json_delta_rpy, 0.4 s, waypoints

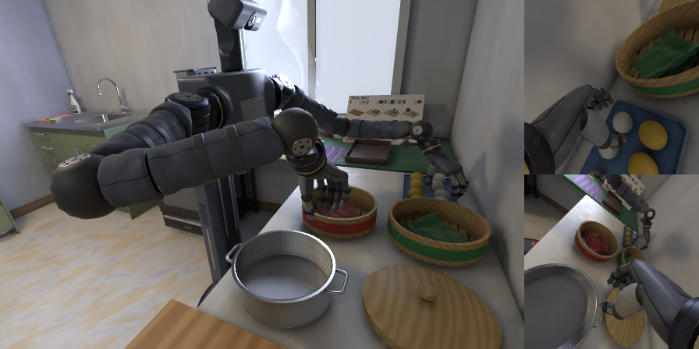R 416 -220 221, 0 0 -100, 8 100 0, 35, tips 15 22 124, 21 72 125, 4 72 125, -12 73 122, -28 74 109. L 640 312 61, 6 -4 -100, -85 52 -7, 68, tips 15 -5 124, 21 -88 125, 4 -89 125, -13 -89 122, -27 -90 108. Base. Camera 609 -677 521, -54 75 -39, 83 55 -8

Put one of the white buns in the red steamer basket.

{"right": {"position": {"x": 0.6, "y": -0.5, "z": 0.1}, "rotation": {"roll": 0.1, "pitch": -0.1, "yaw": 0.0}, "grip": 0.37, "thumb": {"thumb_x": 0.2, "thumb_y": 0.8, "thumb_z": 0.1}, "index": {"index_x": 0.0, "index_y": -0.2, "index_z": 0.0}, "middle": {"middle_x": 0.0, "middle_y": -0.2, "middle_z": -0.1}, "ring": {"ring_x": 0.1, "ring_y": -1.6, "ring_z": -0.1}, "little": {"little_x": 0.1, "little_y": -0.5, "little_z": 0.0}}, "left": {"position": {"x": 0.0, "y": 0.0, "z": -30.0}, "grip": 0.64, "thumb": {"thumb_x": 0.0, "thumb_y": -3.0, "thumb_z": 0.0}, "index": {"index_x": 0.0, "index_y": 3.0, "index_z": 0.0}, "middle": {"middle_x": 0.2, "middle_y": 3.5, "middle_z": 0.0}, "ring": {"ring_x": 0.0, "ring_y": 3.4, "ring_z": 0.0}, "little": {"little_x": 0.0, "little_y": 2.0, "little_z": 1.0}}, "base": {"forward": 0.0, "left": 0.0, "turn_left": 0.1}}
